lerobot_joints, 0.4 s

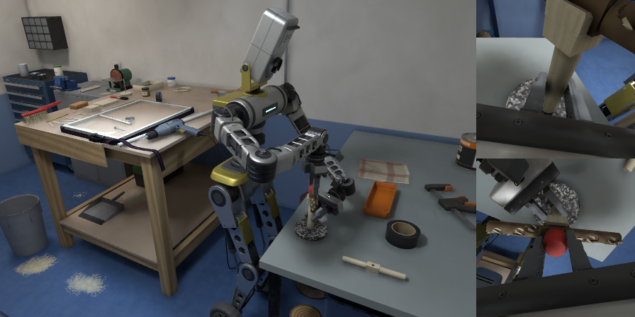R joints 79 34 -86 119 -99 92 40, 350 -87 193, -1 0 -100, 70 -71 -1, 31. L joints 28 13 -51 73 -78 68 -89, 349 -90 69, -33 -88 -33, -94 35 0, 26. Torso joints 447. Base. Camera 794 -1154 845, -54 73 -42, 81 58 -3
{"right_j1.pos": 79.2, "right_j2.pos": 33.9, "right_j3.pos": -86.3, "right_j4.pos": 118.7, "right_j5.pos": -98.5, "right_j6.pos": 92.3, "right_j7.pos": 39.5, "right_grip.pos": 28, "left_j1.pos": 28.3, "left_j2.pos": 13.4, "left_j3.pos": -51.3, "left_j4.pos": 73.4, "left_j5.pos": -77.9, "left_j6.pos": 67.9, "left_j7.pos": -89.4, "left_grip.pos": 23, "t1.pos": 446.8, "forward.pos": 0.0, "left.pos": 0.0, "turn_left.pos": 0.0}

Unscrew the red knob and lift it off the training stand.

{"right_j1.pos": 80.9, "right_j2.pos": 33.8, "right_j3.pos": -88.0, "right_j4.pos": 118.8, "right_j5.pos": -97.8, "right_j6.pos": 91.3, "right_j7.pos": -10.7, "right_grip.pos": 0, "left_j1.pos": 28.2, "left_j2.pos": 13.4, "left_j3.pos": -51.3, "left_j4.pos": 73.4, "left_j5.pos": -77.8, "left_j6.pos": 68.0, "left_j7.pos": -89.5, "left_grip.pos": 0, "t1.pos": 446.8, "forward.pos": 0.0, "left.pos": 0.0, "turn_left.pos": 0.0}
